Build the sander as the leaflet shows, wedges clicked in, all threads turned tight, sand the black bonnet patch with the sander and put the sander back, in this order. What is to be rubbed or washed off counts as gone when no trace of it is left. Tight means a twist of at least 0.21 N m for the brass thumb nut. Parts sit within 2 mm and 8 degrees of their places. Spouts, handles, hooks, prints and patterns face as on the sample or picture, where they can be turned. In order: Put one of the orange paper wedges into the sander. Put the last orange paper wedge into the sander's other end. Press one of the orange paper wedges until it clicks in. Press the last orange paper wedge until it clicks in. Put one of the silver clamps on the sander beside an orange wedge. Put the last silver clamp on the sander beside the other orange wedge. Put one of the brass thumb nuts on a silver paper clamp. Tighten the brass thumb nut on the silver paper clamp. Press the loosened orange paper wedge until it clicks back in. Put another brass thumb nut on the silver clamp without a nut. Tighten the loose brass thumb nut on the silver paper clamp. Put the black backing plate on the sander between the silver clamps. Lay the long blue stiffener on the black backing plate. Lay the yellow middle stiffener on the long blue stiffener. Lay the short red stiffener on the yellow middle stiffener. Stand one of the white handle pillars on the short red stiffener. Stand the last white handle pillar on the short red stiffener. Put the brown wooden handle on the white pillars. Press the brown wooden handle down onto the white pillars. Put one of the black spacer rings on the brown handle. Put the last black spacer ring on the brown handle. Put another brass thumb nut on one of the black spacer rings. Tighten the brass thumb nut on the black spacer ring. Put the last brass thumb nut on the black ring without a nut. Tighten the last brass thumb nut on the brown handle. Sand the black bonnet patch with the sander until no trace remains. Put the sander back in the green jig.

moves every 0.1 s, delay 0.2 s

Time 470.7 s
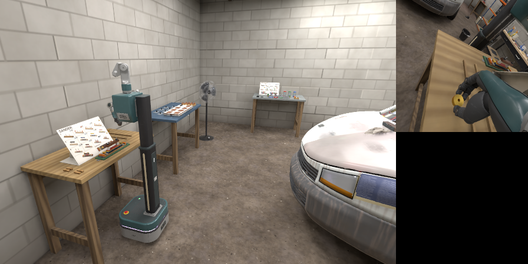C519 R288670801500600500571500430018t515527624i524562626m506559625r490542557l478542551e341591804

R488476449500496499500e484492494
R489478451500496500500e484492494
R490478453499495500500e483494493
R492482460499496500500e484495492
R494485470499497500500
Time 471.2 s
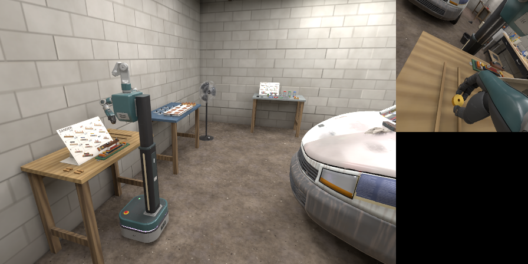C519 R281658777500600501576500435018t515527624i524562626m506559625r490543556l478542551e335586802

R497491482
R499495492
R500499497500500500500
hold
hold
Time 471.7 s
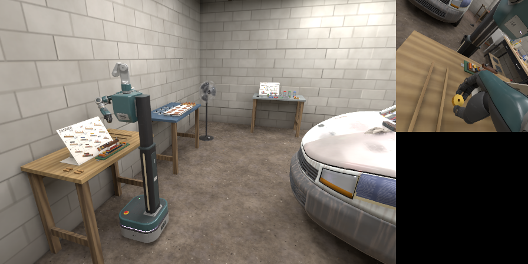C519 R278652764500600500579500439018t515527624i524562626m506559625r490543556l478542551e330585800

hold
hold
B498502500
B493507500
Rm500495498 B484514500
B476522500
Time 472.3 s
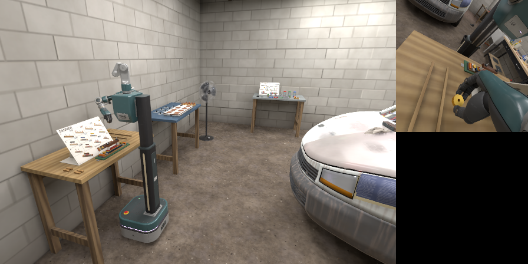C519 R278652764500600500579500439018t515527624i524562626m506559625r490543556l478542551e330585800

B468530500
B461537500
B455542500
B451545500
B449548500
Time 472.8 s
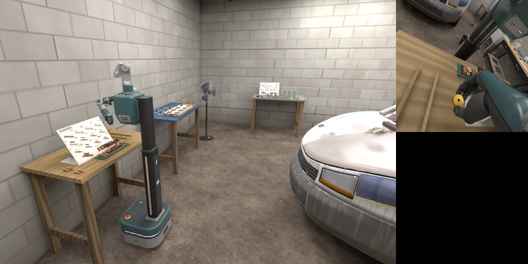C519 R288652747500600500579500439018t515527624i524562626m506559625r490543556l478542551e338584785

B447549500
B446550500
B447548500
B450546500
B454543500
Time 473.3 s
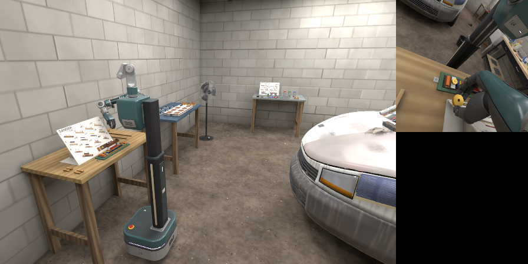C519 R305652716500600500579500439018t515527624i524562626m506559625r490543556l478542551e355585754

B459539500
B465533500
B472526500
B480518500
B488511500
